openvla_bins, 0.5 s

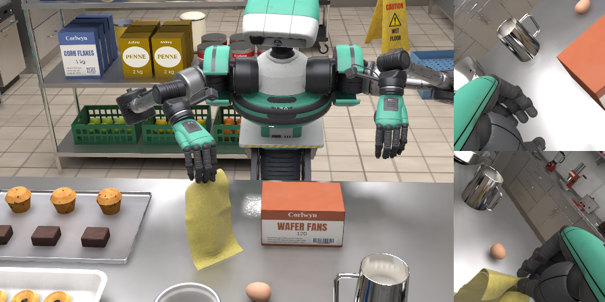R -42 57 1262, 16 96 24, 48 14 -87, 0, tips 14 39 125, 21 52 126, 3 49 126, -13 47 122, -28 49 109. L 386 -4 1380, 3 87 49, 20 -48 85, 27, tips 15 -26 124, 21 -67 125, 4 -68 125, -12 -69 122, -27 -71 110. Camera 872, -4 -88 -48

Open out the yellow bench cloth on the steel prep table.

98 144 206 154 121 140 2 128 128 128 128 128 128 128 128 128 128 128 128 128 128 128 43 129 136 129 150 140 72 128 128 128 128 128 128 128 128 128 128 128 128 128 128 128
